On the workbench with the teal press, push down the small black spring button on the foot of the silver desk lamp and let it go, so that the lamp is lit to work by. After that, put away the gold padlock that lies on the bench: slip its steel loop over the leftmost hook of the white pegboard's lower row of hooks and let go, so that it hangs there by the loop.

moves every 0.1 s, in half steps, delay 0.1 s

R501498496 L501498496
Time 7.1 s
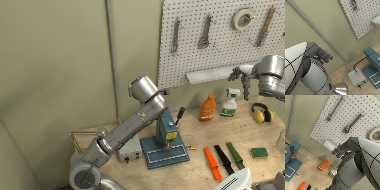C548 R601709448500600500478500598104t509490633i525612635m507613635r489613631e679705397 L495713429500600500522500402104t509510633i525388635m507387635r489387631e448713353

Lt501495501i500497499m500499500
Lt504473505i501484493m500490499r500496499
Lt511435500i503468481m499475495r498487496
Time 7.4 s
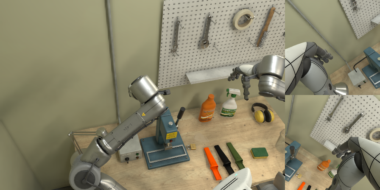C548 R601709448500600500478500598104t509490633i525612635m507613635r489613631e679705397 L495713429500600500522500402104t509507634i525386634m507387635r489387631e448713353

Lt517406480i504464474m499462487r495468484
Lt517413466i503474478m498460478r494468482
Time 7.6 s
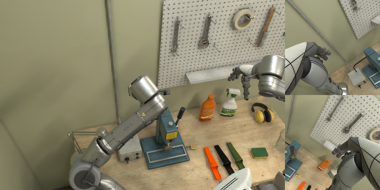C548 R601709448500600500478500598104t509490633i525612635m507613635r489613631e679705397 L495713429500600500522500402085t515469638i527365624m506370633r488378629e448713353

Li501487488m499477485r494471479
Li500494494m499489490r497490492
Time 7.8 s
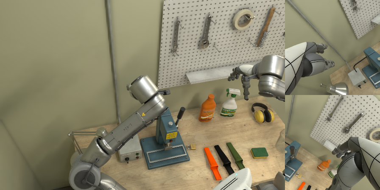C548 R601709448500600500478500598104t509490633i525612635m507613635r489613631e679705397 L495713429500600500522500402047t527411616i528351611m505343619r483354615e448713353

Lt502492492i499499498m500497497
Lt499504499i492526520m499525516r500512509
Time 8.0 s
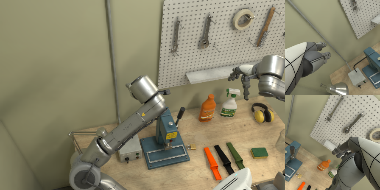C548 R601709448500600500478500598104t509490633i525612635m507613635r489613631e679705397 L495713429500600500522500402040t530399605i528347608m505339615r481347609e448713353

Lt497521498i490562531m499576519r503556520
Lt494542490i492587522m501607484r506598495
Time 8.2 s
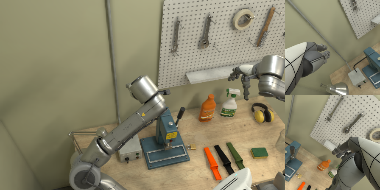C548 R601709448500600500478500598104t509490633i525612635m507613635r489613631e679705397 L495713429500600500522500402025t530399603i523363622m504351624r481354615e448713353

Lt494549483i497571506m503585451r507593455
Li501540499m503540452r506553444
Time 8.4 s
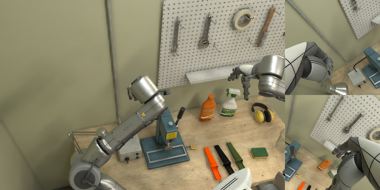C548 R601709448500600500478500598104t509490633i525612635m507613635r489613631e679705397 L495713429500600500522500402000t524430606i516415639m505433621r485427622e448713353

Li501516497
Li500505499m500502493
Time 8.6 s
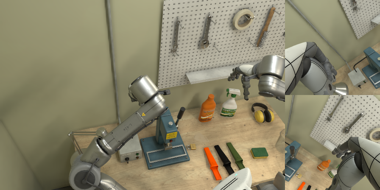C548 R601709448500600500478500598104t509490633i525612635m507613635r489613631e679705397 L495713429500600500522500402000t523449589i518441636m507452586r489457578e448713353

Lt500502499i500506499m500500495r500500496
L494512501500502500500t500501499m500501497
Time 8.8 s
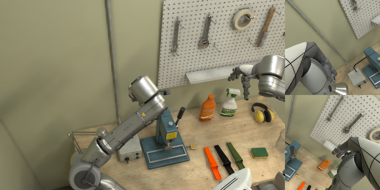C548 R601709448500600500478500598104t509490633i525612635m507613635r489613631e679705397 L495713429500600500522500402000t523452587i518443636m507453583r490457573e448713353

L479532506500504498500i501504499m500500498
L455556510498506498500
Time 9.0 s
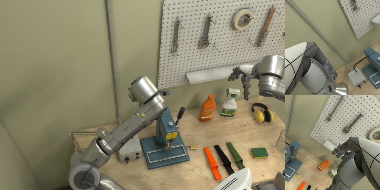C548 R601709448500600500478500598104t509490633i525612635m507613635r489613631e679705397 L494715429500600500521500402000t522452587i518448635m507453581r489457571e447714353

L435572512498508498500
L417582509496506499500
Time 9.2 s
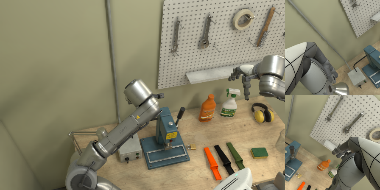C548 R601709448500600500478500598104t509490633i525612635m507613635r489613631e679705397 L489721431501600499519499402000t523452587i519448635m507453580r489457571e444718351

L408584505
L404584501498502500500
